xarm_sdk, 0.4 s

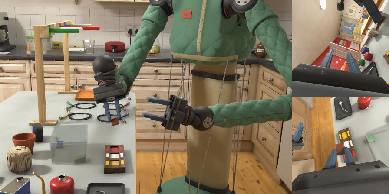R 849 100 146, 30 54 -79, 66 -72 -23, 25. L 851 252 214, 81 -52 27, 21 -17 -96, 42. Camera 1693 887 529, -77 -59 -26, -61 79 2
right.set_servo_cartesian([849.4, 99.5, 146.5, -163.5, -34.8, 32.9])
right.set_gripper_position(192)
left.set_servo_cartesian([850.9, 252.4, 214.4, -74.6, -1.6, -123.3])
left.set_gripper_position(328)

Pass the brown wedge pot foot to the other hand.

right.set_servo_cartesian([833.8, 85.5, 91.7, -179.3, -33.2, 43.7])
right.set_gripper_position(0)
left.set_servo_cartesian([850.9, 252.5, 214.5, -74.6, -1.5, -123.3])
